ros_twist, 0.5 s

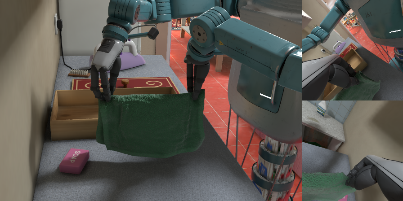R 606 9 1060, 0 0 -100, 78 63 0, 1, tips 15 36 125, 22 51 126, 5 53 126. L 387 58 1059, 2 -2 -100, 23 97 -2, 0, tips 15 -38 125, 22 -52 126, 8 -52 125. Base. Camera 832 801 1404, -37 -84 -40, -92 39 4

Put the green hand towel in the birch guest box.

right_twist: {linear: {x: 0.000, y: -0.003, z: 0.010}, angular: {x: 0.00, y: 0.00, z: 0.00}}
right_gripper: {position: 0.000}
right_thumb: {thumb_x: 0.000, thumb_y: 0.000, thumb_z: 0.000}
right_index: {index_x: 0.000, index_y: 0.000, index_z: 0.000}
right_middle: {middle_x: 0.000, middle_y: 0.000, middle_z: 0.000}
left_twist: {linear: {x: -0.001, y: -0.004, z: 0.011}, angular: {x: 0.00, y: 0.00, z: 0.00}}
left_gripper: {position: 0.000}
left_thumb: {thumb_x: 0.000, thumb_y: 0.000, thumb_z: 0.000}
left_index: {index_x: 0.000, index_y: 0.000, index_z: 0.000}
left_middle: {middle_x: 0.000, middle_y: 0.000, middle_z: 0.000}
cmd_vel: {linear: {x: 0.000, y: 0.000}, angular: {z: 0.000}}
